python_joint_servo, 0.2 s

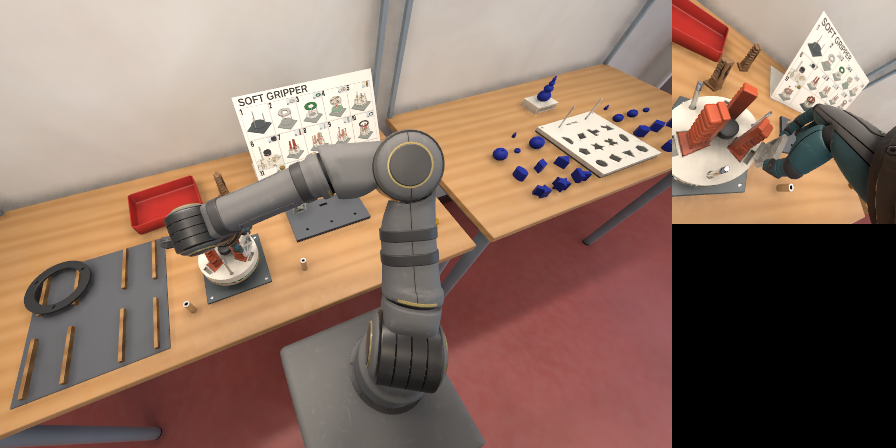R joints 30 47 92 118 -83 89 118, 402 191 141, 0 0 -100, 87 -50 0, 23, tips 13 14 104, 13 62 105, 5 38 53. Torso joints 523. Base. Camera 8 131 662, 55 -23 -80, -38 -93 0
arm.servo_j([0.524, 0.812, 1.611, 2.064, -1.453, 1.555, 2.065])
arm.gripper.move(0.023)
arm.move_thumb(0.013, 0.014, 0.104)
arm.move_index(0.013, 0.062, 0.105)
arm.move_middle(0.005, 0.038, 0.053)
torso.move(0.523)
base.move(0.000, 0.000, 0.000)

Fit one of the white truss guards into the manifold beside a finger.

arm.servo_j([0.485, 0.827, 1.549, 2.073, -1.483, 1.525, 2.102])
arm.gripper.move(0.007)
arm.move_thumb(0.013, 0.024, 0.102)
arm.move_index(0.014, 0.052, 0.103)
